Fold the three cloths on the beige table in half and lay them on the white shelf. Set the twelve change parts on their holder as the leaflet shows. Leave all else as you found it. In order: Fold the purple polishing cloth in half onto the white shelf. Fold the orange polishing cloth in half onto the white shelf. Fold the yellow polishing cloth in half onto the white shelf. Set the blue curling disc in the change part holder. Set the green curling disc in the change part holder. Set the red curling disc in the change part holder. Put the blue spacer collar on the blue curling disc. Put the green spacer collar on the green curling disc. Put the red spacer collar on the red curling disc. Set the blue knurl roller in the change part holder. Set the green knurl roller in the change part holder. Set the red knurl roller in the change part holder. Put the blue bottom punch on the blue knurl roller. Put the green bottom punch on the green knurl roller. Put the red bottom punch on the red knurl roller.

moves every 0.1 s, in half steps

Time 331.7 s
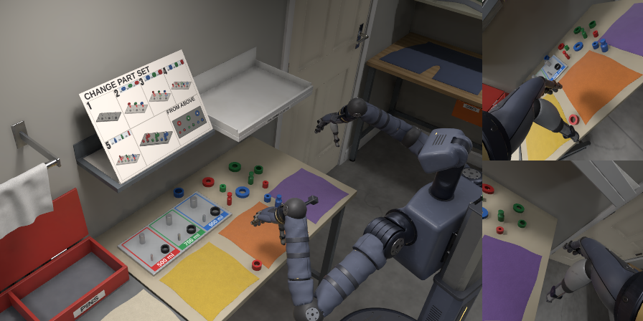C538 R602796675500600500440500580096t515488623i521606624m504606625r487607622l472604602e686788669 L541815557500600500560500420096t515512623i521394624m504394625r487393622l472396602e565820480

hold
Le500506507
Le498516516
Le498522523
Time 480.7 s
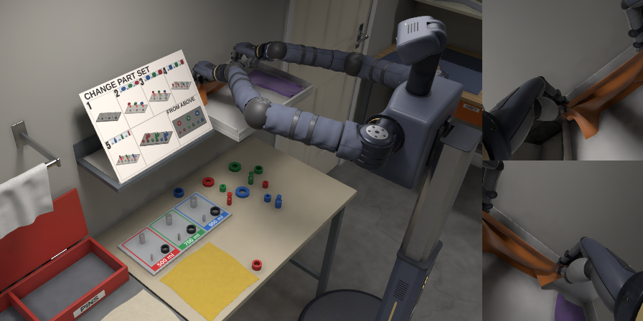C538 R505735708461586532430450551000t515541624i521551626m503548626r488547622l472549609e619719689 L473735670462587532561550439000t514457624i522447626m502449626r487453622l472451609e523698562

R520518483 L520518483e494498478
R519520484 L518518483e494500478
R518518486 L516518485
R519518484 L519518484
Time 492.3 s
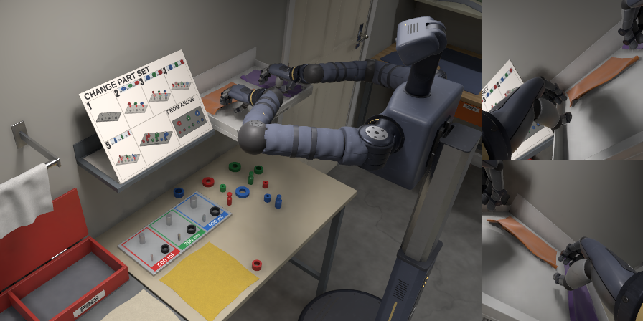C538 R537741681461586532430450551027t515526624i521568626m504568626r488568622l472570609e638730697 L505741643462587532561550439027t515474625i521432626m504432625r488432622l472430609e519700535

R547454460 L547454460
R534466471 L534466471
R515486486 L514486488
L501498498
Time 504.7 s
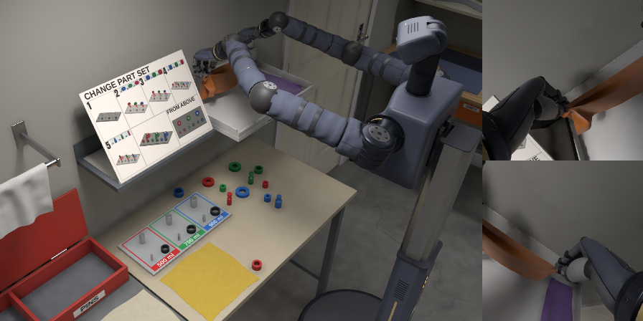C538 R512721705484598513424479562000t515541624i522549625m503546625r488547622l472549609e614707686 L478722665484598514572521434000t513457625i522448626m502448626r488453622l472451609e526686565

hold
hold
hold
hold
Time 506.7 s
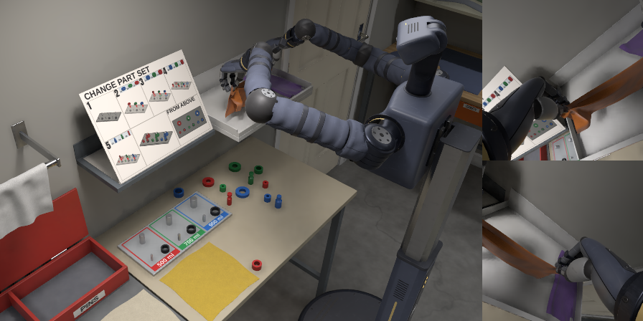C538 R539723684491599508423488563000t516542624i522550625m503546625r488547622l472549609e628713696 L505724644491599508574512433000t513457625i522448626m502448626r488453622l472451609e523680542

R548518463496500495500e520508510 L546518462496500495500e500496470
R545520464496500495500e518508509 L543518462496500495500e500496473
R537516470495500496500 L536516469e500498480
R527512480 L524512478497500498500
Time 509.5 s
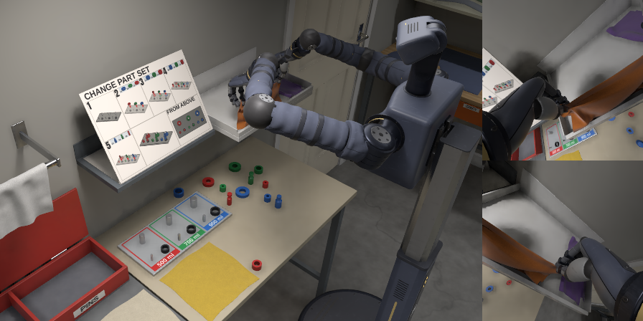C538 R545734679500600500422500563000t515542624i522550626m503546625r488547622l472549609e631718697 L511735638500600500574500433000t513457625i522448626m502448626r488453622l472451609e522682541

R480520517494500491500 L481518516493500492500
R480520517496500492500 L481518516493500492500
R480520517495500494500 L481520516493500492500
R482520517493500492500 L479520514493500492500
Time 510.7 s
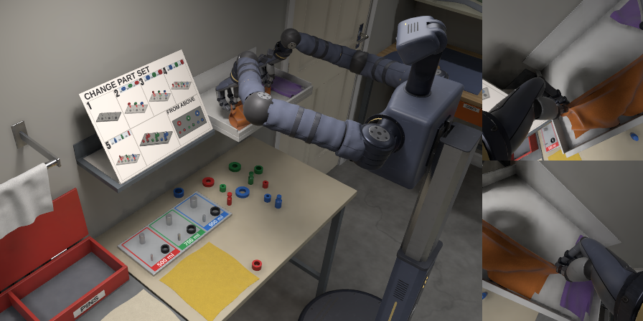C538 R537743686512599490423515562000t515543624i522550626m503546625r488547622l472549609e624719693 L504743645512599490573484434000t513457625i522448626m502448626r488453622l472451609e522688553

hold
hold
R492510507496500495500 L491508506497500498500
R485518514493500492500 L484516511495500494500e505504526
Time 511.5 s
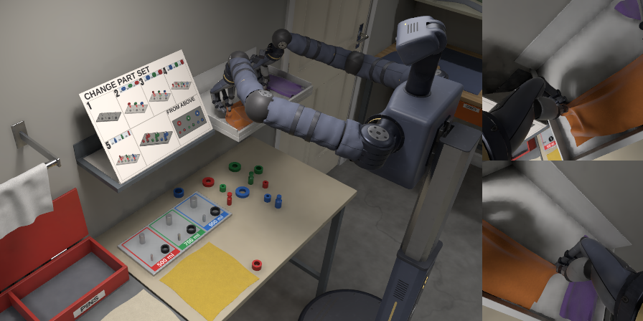C538 R533748690519597484425525561000t515543624i522551626m503547625r488547622l472549609e619719689 L499748649519597484572475435000t513457625i522448626m502448626r488453622l472451609e524691561

R484520515493500492500 L484518511493500492500
R485520514495500494500 L484520511495500494500
R485520514495500494500 L483520512495500494500
R486518512495500494500 L486520509493500492500
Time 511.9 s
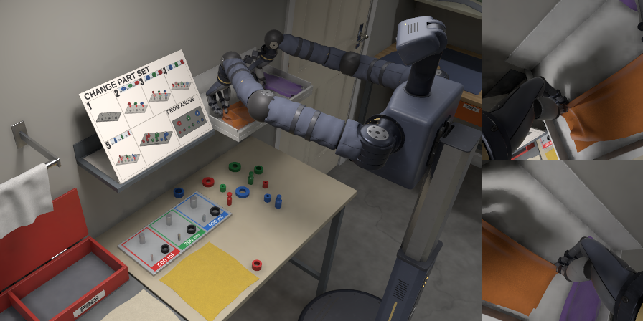C538 R529752692524595479427532560000t515543624i522551626m503547625r488547622l472549609e614717685 L496752651524595480570468436000t513456625i522448626m502448626r488453622l472451609e526695568

R492512507496500495500 L492512504
L497504500
R502500501
hold
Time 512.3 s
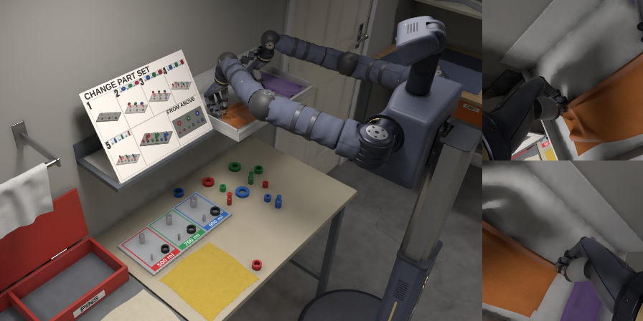C538 R528754693526594477427535559000t515543624i522551626m503547625r488547622l472549609e612717683 L496754652527594478569465437000t513456625i522448626m502448626r488453622l472451609e527696571

hold
hold
hold
hold
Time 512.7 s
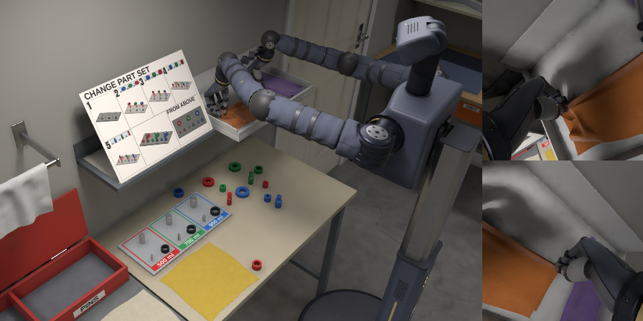C538 R528754693526594478427535559000t515543624i522551626m503547625r488547622l472549609e612717683 L496754652526594478569466437000t513456625i522448626m502448626r488453622l472451609e527696571

hold
Rt505537478i496476488m502490494l500501500 Lt507461478r500499500
Rt503524487i498486493m502498497r499506500l499506501 Lt505474487i498514493m502506495r499494500l499495501
Rt500500498i499505500m500512501r500513500l499515501 Lt503500497i499497498m502493498r500487500l499487501
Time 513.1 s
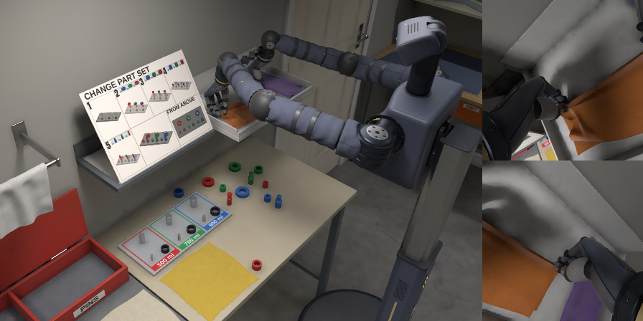C538 R528754693526594478427535559000t517543624i525552626m505549625r487550622l471552610e612717683 L496754652526594478569466437000t513456624i523447626m502446626r487450622l471448610e527696571

Rt499484500i498515500m499518500r500517501l500516500 Lt502516500i499488500m502486500r500485500l500481500
Rt498481501i497516500m499517500r501511500l501512500 Lt502520500i498485499m502486499r500484500l501485499
Rt499483501i498513499m500511499r500509499l501506499 Lt501518501i498487499m501491500r500490500l501493499
Rt500494501i499505500m500504500r500505499l501505499 Lt500507501i499495500l501497499
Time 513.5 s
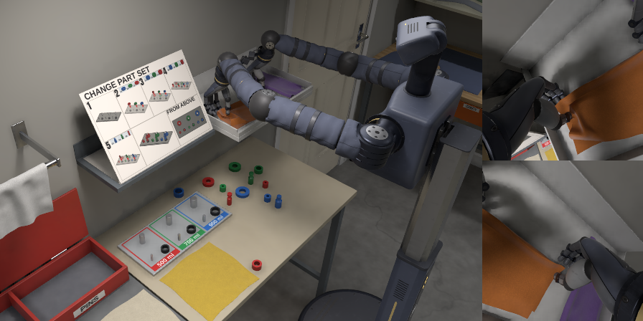C538 R528754693526594478427535559028t515525624i521569625m504568625r488566621l472567610e612717683 L495754652526594478570466437028t515475624i521432625m504432625r487432622l472431609e527696571

Rt500499500i500500499 Lt500501500m500500501
Rt500501500i500499500
Ri500499500 Lt500499500m500501500
hold
R500498500
L499498502
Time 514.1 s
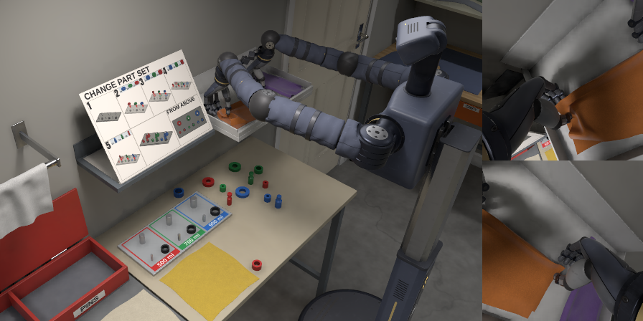C538 R528754693526594478427535559027t515526624i521568626m504568625r487568621l473570609e612717683 L495754652526594478570466437027t515474624i521432626m504433625r487432622l473430609e527696571

R497498500
L499500502
R499498502 L498500503
R498498503 L498498503
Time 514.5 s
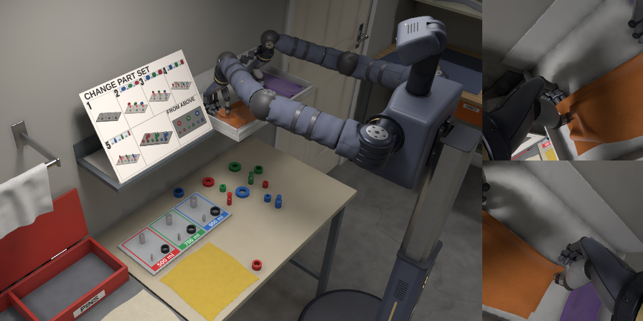C538 R528754694526594478427535559027t515526624i521568626m504568625r487568621l473570609e612716683 L495754652526594478570466437027t515474624i521432626m504433625r487432622l473430609e527696572

R496498502 L498498503
R496498502
hold
hold
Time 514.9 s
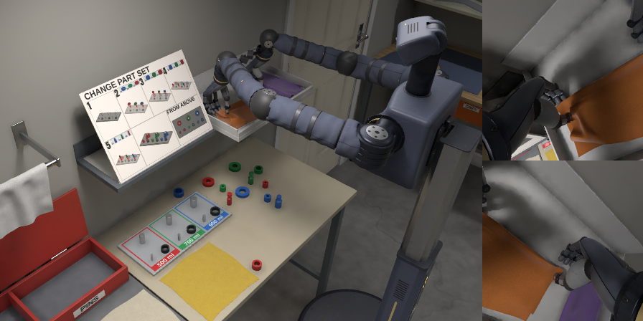C538 R527753694526594478427535559027t515526624i521568626m504568625r487568621l473570609e611715682 L494753653526594478569466437027t515474624i521432626m504433625r487432622l473430609e528697573

L497498500
R500500500503500502500 L494494501504500505500
R500500500505500506500 L492492501507500510500
R501502498507500508500 L487494500510500513500
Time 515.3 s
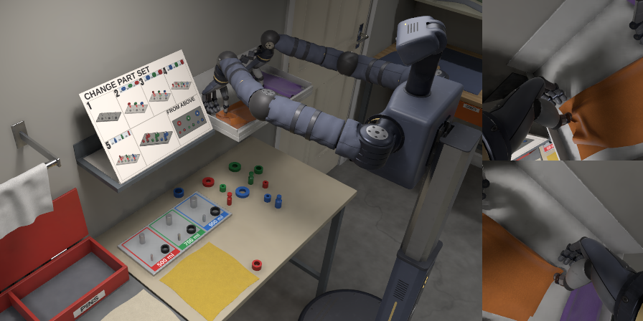C538 R527754694524595480426531560027t515526624i521568626m504568625r487568621l473570609e612716683 L493752653521596481571472436027t515474624i521432626m504433625r487432622l473430609e527696571

R500502497505500506500 L486498502510500513500
R497502498505500506500 L490504503510500510500
R498504499507500508500 L495510504508500509500
R498506499505500506500e517506510 L499514502505500506500
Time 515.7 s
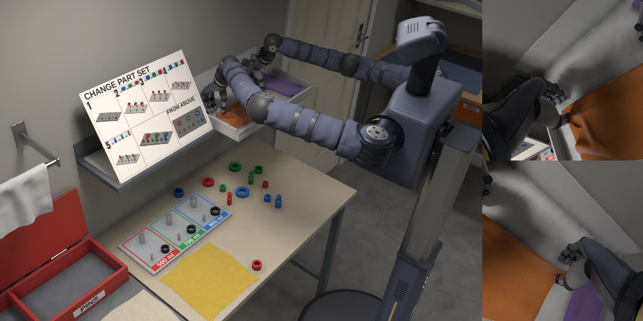C538 R526754694518597485425524561027t515526624i521568626m504568625r487568621l473570609e615719685 L490754654514598488573482434027t515474624i521432626m504433625r487432622l473430609e525696567

R500504500505500506500 L502512501
R500502500
hold
hold
hold
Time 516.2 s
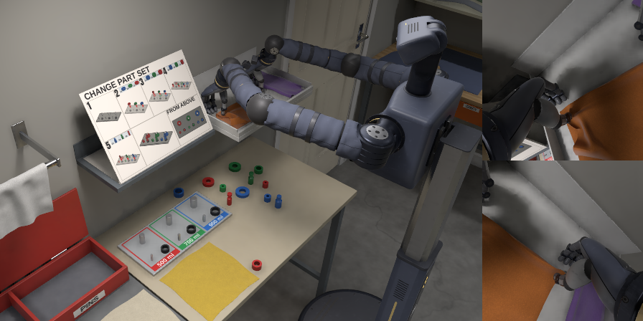C538 R526755694516598487424521562027t515526624i521568625m504568625r487568621l473570609e616719686 L490755654513598488573482434027t515474624i521432626m504433625r487432622l473430609e525697566

R501500498t500505500i500495500m500495500r500495500l500495500 L501500498t500495500i500506500m500505500r500505500l500505500
R504500498 L502500497
R504498498i500494500m500494500r500495500l500495500 L504498495t500495500i500506500m500505500r500505500l500505500
R504498498t500504500i500494500m500494500r500495500l500495500 L505498496t500495500i500506500m500505500r500506500l500504500
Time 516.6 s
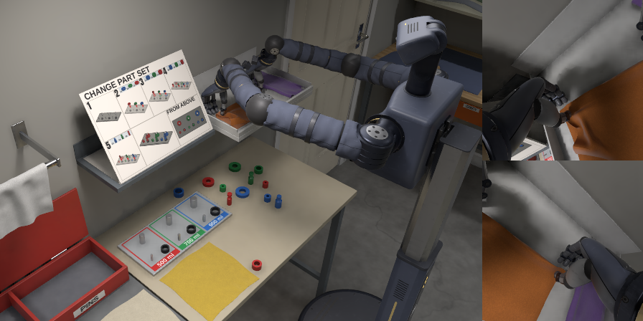C538 R527755694516598487424521562018t515530624i521562626m504563626r487563621l472565609e616720686 L491755654513598488573482434017t516470625i521438626m504437625r487436622l473435609e524696565

R505498496i500494500m500494500r500495500l500496500 L505498496t499495500i500506500m500505500r500505500l500504500
Rt500504500i500494500m500494500r500495500l500496500 L505500496t499495500i500507500m500505500r500506500l500504500
R502500497t500504500i500494500m500494500r500495500l500495500 L504500495t500495500i500507500m500505500r500506500l500504500e499492494
R504500498t500504500i500494500m500494500r500495500 L504500495t500495500i500507499m500505500r500506500l500504500
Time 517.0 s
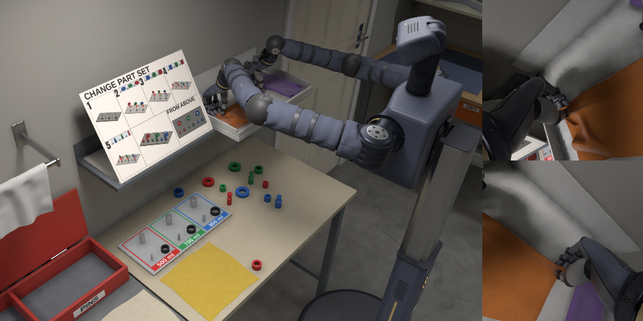C538 R527755693516598487424521562006t515535624i521555626m504555626r487557622l472560609e617720687 L492755653513598488573482434004t515464625i521446626m504444625r487444622l472440609e524695564

R504500498t500504500i500493499m500494499r500495500l500495500 Lt500495500i500508498m500505500r500506500l500504500
Rt500504500i500493498m500494499r500495500l500495500 L504498498t500495500m500505500r500506500l500504500
R501500498t500505500m500495500r500495500l500495500 Lt500492500m500506500r500506500l500504500
Rt500506500r500495500l500495500 L501500498t500491499m500506500l500505500
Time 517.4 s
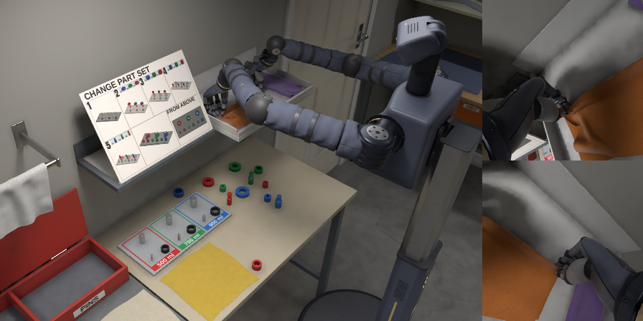C538 R528755693516598487424521562000t515536625i521550626m504549626r487551622l472553609e617720687 L492755652513598488573482434000t515462626i521450626m504449626r487451622l472445609e524695564

Rt501509498i499496499m501498499r500496500l501495500 Lt502481493i499510496m500505497l500506500
Rt503525490i498486495m501493496 Lt504464484i498518492m501511494
Rt505538480i497478490m501488493 Lt506453475i497524487m502514492
Rt506542476i497476488m501487493 Lt506458477m502513493
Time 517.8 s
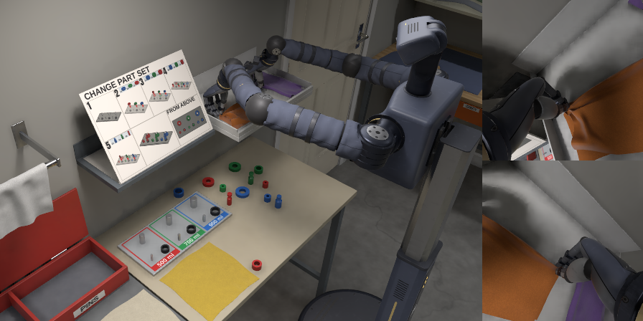C538 R528755692516598487424521562000t515538625i521550626m505549626r487547622l473549609e617720687 L492755652513598488573482434000t513452624i521452625m503451626r487453622l472451609e524695564

Lt507463478
Rm500487492
Rt506542476i496477488
R500496500 L500498500i497521489
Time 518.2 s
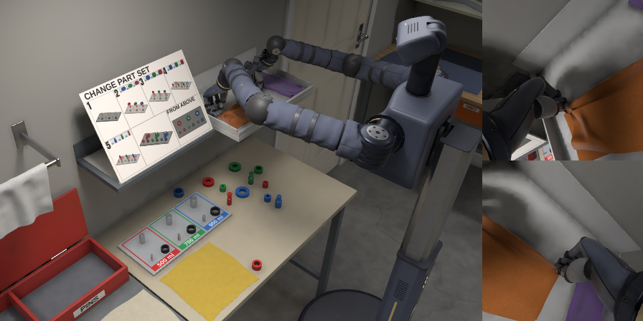C538 R528755693516598487424521562000t515540625i522549625m503547625r487547622l473548609e617720687 L492755652513598488573482434000t512450623i521453624m502451626r487453622l472451609e524695564

R501490498 L500490500
R501482498i496476487 L501482498502500501500
R504476498500500503500 L504476498t508465479
R505472494502500504500 L505472496502500501500
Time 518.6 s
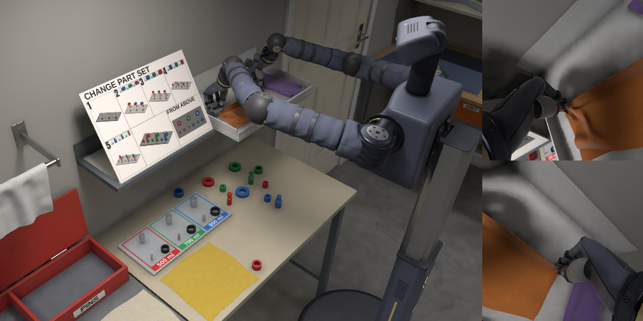C538 R528751692516598487424520562000t515540625i522550626m503547625r487547622l473548609e618719688 L492751652513599489573483434000t512449623i521453625m502451626r487453622l472451609e524693563

R508470493504500505500 L508472496503502502500
R508472493504500505500 L508474496
R508480493503500502500 L508480496500500503500
R505488494502500501500 L505488496
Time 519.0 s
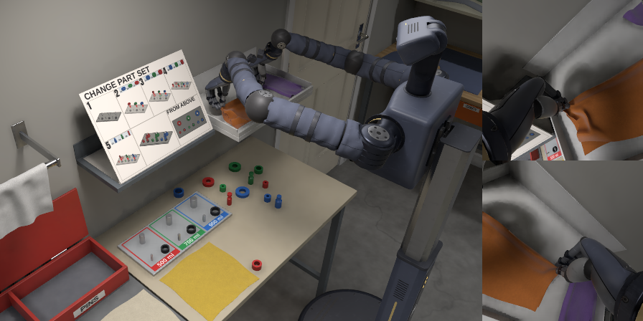C538 R529746691512599489424516562000t515540625i522550626m503547625r487547622l473548609e619718689 L494746651511599490573485433000t512449623i521453625m502451626r487453622l472451609e523691560

L502496497502500501500
R500500500 L500498500
hold
hold
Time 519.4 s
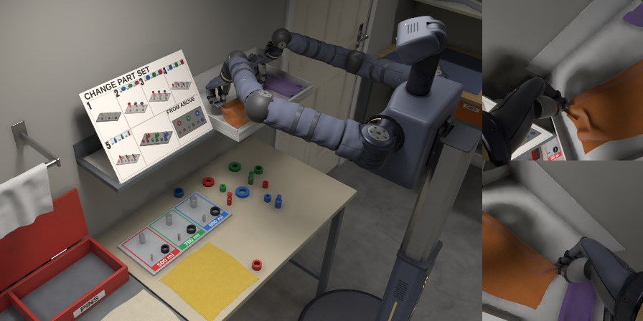C538 R530745690512599490423516562000t515540625i522550626m503547625r487547622l473548609e620718689 L494745651510599491573486433000t512449623i521453625m502451626r487453622l472451609e523690559

R505490496503500502500 L506490495
R513478492504500505500 L512478491503500502500
R520468487505500506500 L517466488504500505500e500474477
R522464484505500506500 L523462482504500505500e500468473
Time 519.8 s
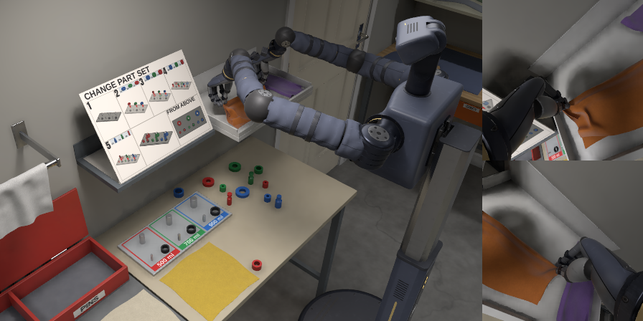C538 R532741689509599492423512563000t515540625i522550626m503547625r487547622l473548609e622717691 L496741650508599493573489433000t513449623i521453625m502451626r487453622l472451609e523687556

R525462484507500508500 L527462480505500506500
R526464482507500508500 L526464479505500506500m503514492
R526466482507500508500 L526466479505500506500
R527468480507500508500e518488513 L528466479505500506500
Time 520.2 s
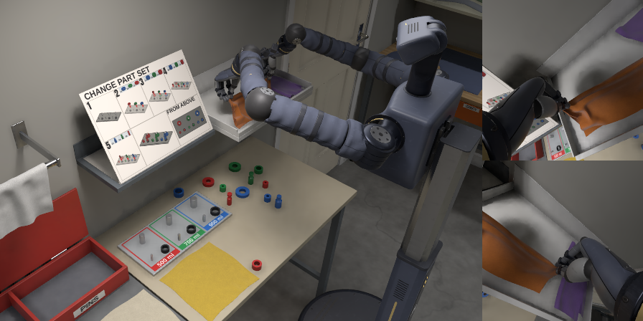C538 R537733685503600497422504563000t515540625i522550626m503547625r487547622l473548609e626716694 L502733645503600497574496433000t513449623i521453625m503450626r487453622l472451609e523682549

R528470479507500508500e522490514 L530468477505500506500
R532472477507500508500e520492513 L531470476505500506500
R534474475507500508500 L532474474506500505500
R531476476505500506500 L532476474505500504500
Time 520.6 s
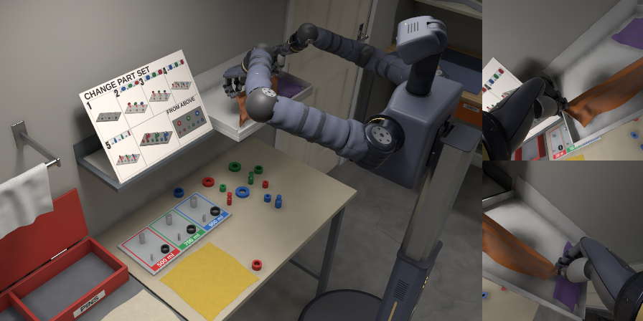C538 R544727681496600503423495563000t515540625i522550626m503547625r487547622l473548609e630714697 L508727640498600502574502433000t513449623i521453625m503450626r487453622l472451609e523678541

R524482481504500505500 L526480479502500504500
R518488486502500504500 L518490486502500504500
R510496493502500501500 L509496494
hold
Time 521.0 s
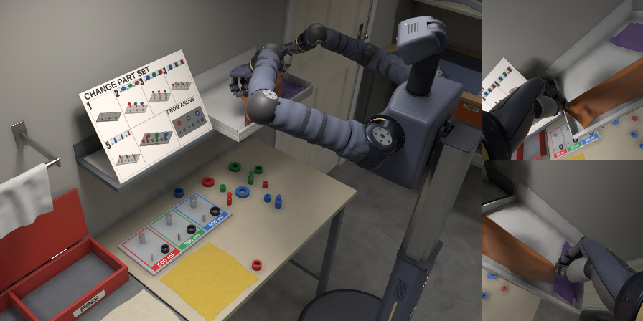C538 R548724677493600506423491563000t515540625i522550626m503547625r487547622l473548609e632714698 L513724637495600504574506433000t513449623i521453625m503450626r487453622l472451609e523677538

R500500500
hold
hold
hold
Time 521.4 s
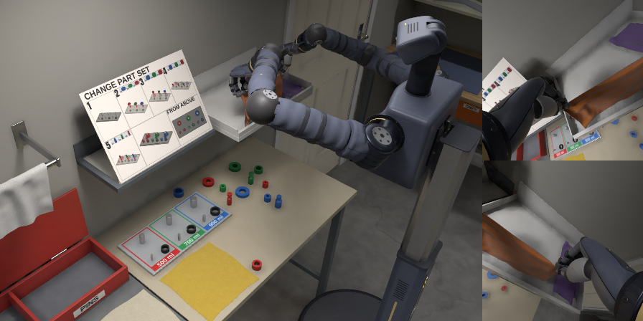C538 R548724678493600505423491563000t515540625i522550626m503547625r487547622l473548609e632714698 L512724637496600503574506433000t513449623i521453625m503450626r487453622l472451609e523677538

hold
R500498500
hold
hold
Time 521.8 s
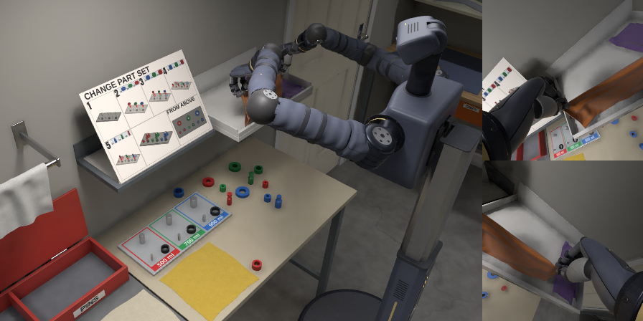C538 R548724678493600505423492563000t515540625i522550626m503547625r487547622l473548609e632714698 L512724637496600503574506433000t513449623i521453625m503450626r487453622l472451609e523677538

hold
hold
hold
hold
R499518502497500498500 L492516507498500496500
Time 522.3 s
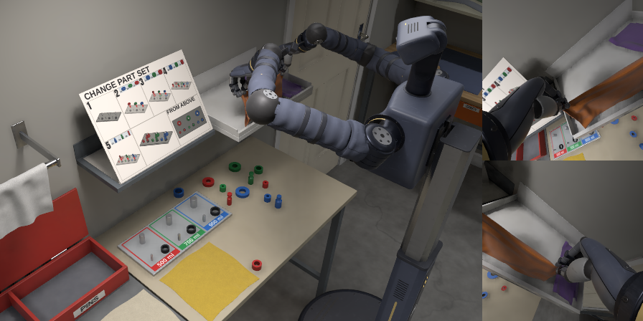C538 R548724677494600505423492563000t515540625i522550626m503547625r487547622l473548609e632714698 L512724637496600503574505433000t513449623i521453625m503450626r487453622l472451609e523677538

R495536506496500495500 L483530512495500494500
R488536513495500494500 L478532516493500492500
R480528517493500492500 L478528519495500494500
R478524519493500492500 L480524517495500494500
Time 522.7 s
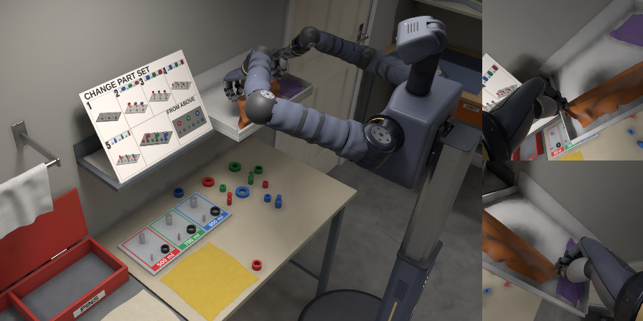C538 R545732680499600500423499563000t515540625i522550626m503547625r487547622l473548609e631717697 L508731641502600499574498433000t513449623i521453625m503450626r487453622l472451609e522680542

R480520517493500492500 L481522516495500494500e501506526
R481520516493500492500 L481522516495500494500
R481520516493500492500 L482522517495500494500
R480522517493500492500 L482524517495500494500
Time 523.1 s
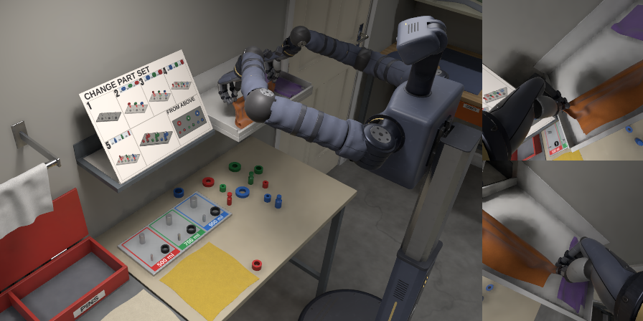C538 R540736684506600495423507563000t515540625i522550626m503547625r487547622l473548609e628717695 L504736644507600494574491433000t513449623i521453625m503450627r487453622l472451609e523682548

R480522517493500492500 L480524517496500495500
R482522517495502494500 L481524516496500495500
R482522514495500494500 L482522514494500495500
R484520515493500492500 L483522512494500495500
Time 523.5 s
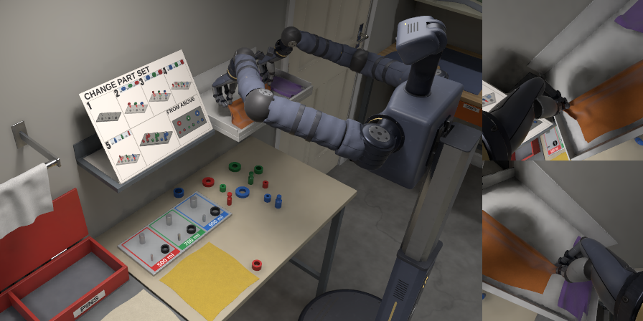C538 R537741687511599491423514563000t515540625i522550626m503547625r487547622l473548609e625718693 L500741647511599491573486433000t513449623i521453625m503450627r487453622l472451609e523686554

R484520515493500492500 L484522515495500494500
R485522514495500494500 L484524515495500494500
R485522514493500492500 L485524514495500494500
R483522512493500492500 L486524512495500494500
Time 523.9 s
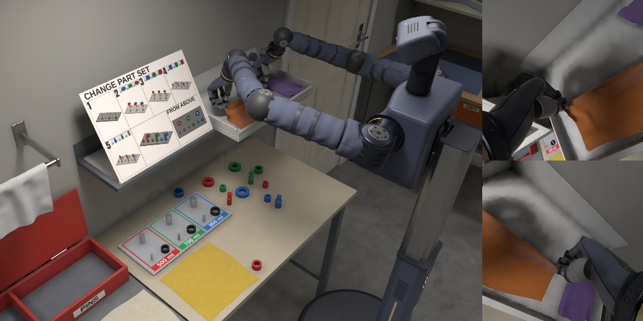C538 R533746690518597485425523561000t515540625i522550626m503547625r487547622l473548609e621718690 L497747650517598486572478434000t513449623i521453625m503450627r487453622l472451609e524690561

R485520514495500494500 L483524512496500495500
R486522512493500492500 L486524512495500494500
R486522512493500492500 L486522512495500494500
R486522512493500492500 L486524512494500495500
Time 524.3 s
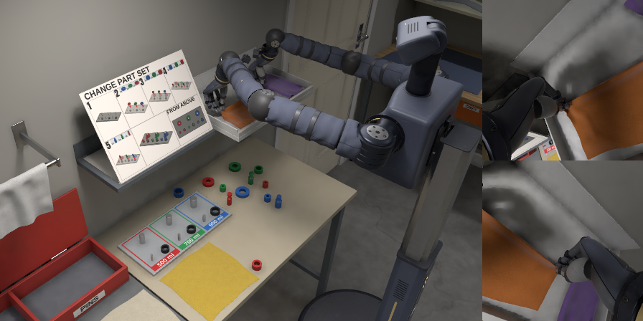C538 R530751693523595480426531560000t515541625i522550626m503547625r487547622l473548609e616717686 L493752653522596482571472435000t513449623i521453625m503450627r487453622l472451609e526695568

R487520510495500494500 L487522510495500496500
R492512507498502496500 L492514507497500498500
Rt506540477
hold
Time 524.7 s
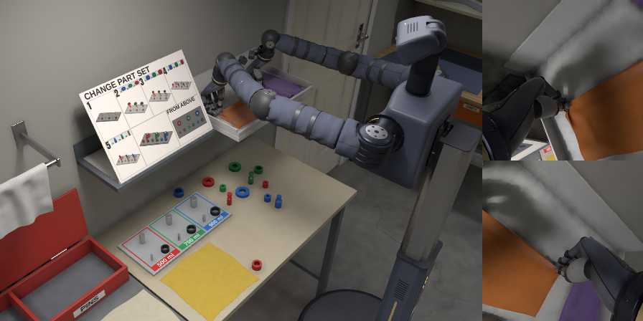C538 R528754694526594478427534560000t515541625i522550626m502547625r487547622l473548609e613716684 L492754654523595480570469436000t513449623i521453625m503450627r487453622l472451609e528697573

hold
hold
hold
R499502502 L499500502
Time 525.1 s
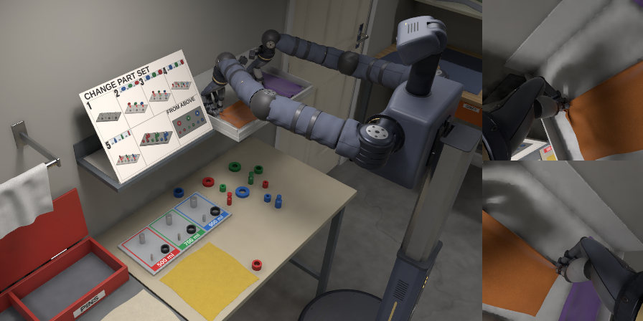C538 R529753694526594478427534560000t515541625i522550626m502547625r487547622l473548609e613716684 L492754654523595480570469436000t513449623i521453625m503450627r487453622l472451609e528697573

L499500502
hold
hold
Ri496476487m503489493l500501500 Lt508466480m502514492r500499500
Rt504528485i498485492m502496496r500505500l498505501 Lt506479488i498512494m501506495r500494500l499495501
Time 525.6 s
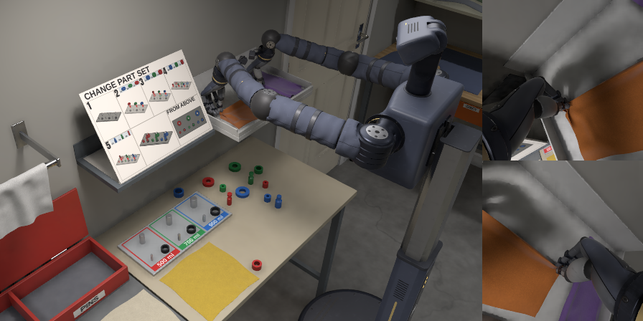C538 R529754694526594478427534560000t515541624i522551626m503548625r487547622l473549609e613716684 L492754654523595480570469436000t513449623i521453625m504450627r487453622l472451609e528697574

Rt501505496i499503499m501510500r500511500l498512501 Lt503504499i500494500m500492500r500488500l499487501
Rt501487500i500514501m500520502r499519500l499517500 Lt502524502i500484500m500488499r500485500l500481501
R502500501t502483501i503515500m501516500r500514500 Lt503525502i500484501m501484499r500484500l501487500
Rt501483501i501514499m501512499r500509500 Lt504527503m501487499r500491500
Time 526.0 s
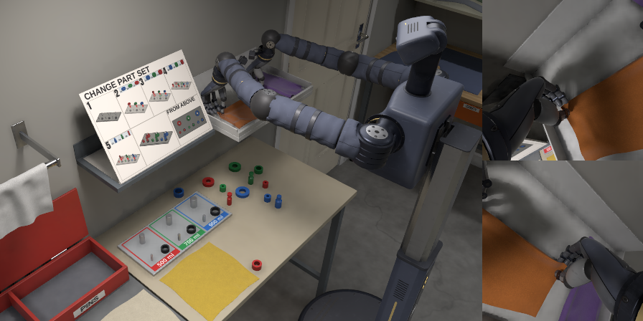C538 R529754694526594478427534560021t515529624i521565626m504566626r487565622l471566609e613716684 L492754654523595480570469436017t515469624i521438625m504435625r487435622l472433610e528697574

Rt500493500i500506499m501504499r501504500l501505500 Lt501510501i500492501m501494500r500495500l501496499
Rt500499500i500501500m500501500
Lt500499500m500501500
Rr500501500
Lt500499500
hold
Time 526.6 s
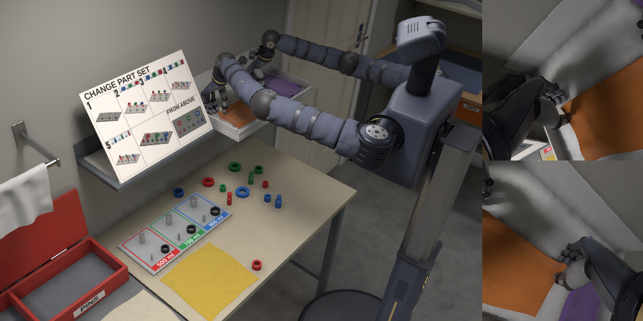C538 R529754694526594478427534560027t515526624i521568625m504568625r488568622l472570610e613716684 L492754654523595480570469436027t515474624i522433626m504432625r487432622l473430609e528697574

hold
L500498500
R500498500 L497498500
R497498500
R497498500 L499500502
R499498502 L499498502
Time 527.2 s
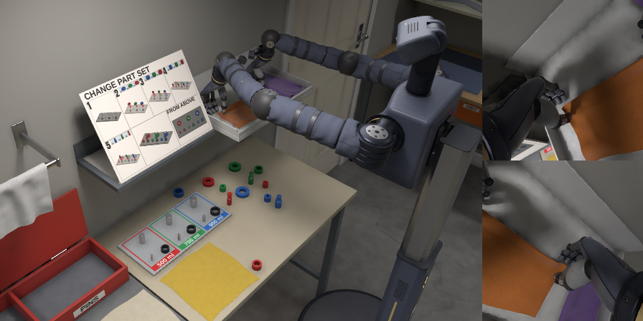C538 R528754694526594478428534560027t515526624i521568625m504568625r488568622l472570610e612716683 L491754654523595480570469436027t515474625i522433626m504432625r487432622l473430609e528697574

R498498503 L498496503
R495496504502498501500 L496496505502500501500
R496494502503498502500 L498496503503500502500
R499490502504500505500 L498492503505500504500
